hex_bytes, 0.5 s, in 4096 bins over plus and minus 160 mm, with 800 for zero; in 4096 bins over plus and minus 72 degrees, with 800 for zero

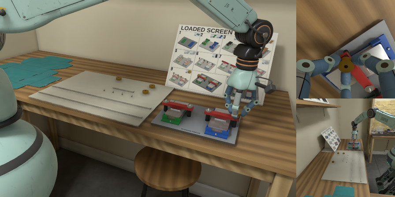R 293 358 675, 1 100 1, -100 1 1, 23, tips 0 -18 146, 17 10 146, -17 10 146. Base. Camera 424, 1 42 91, 100 -3 0

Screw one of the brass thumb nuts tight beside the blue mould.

8018007FC7FE801E47F3B8008247EC7E47F27EC8287E57EB800800800
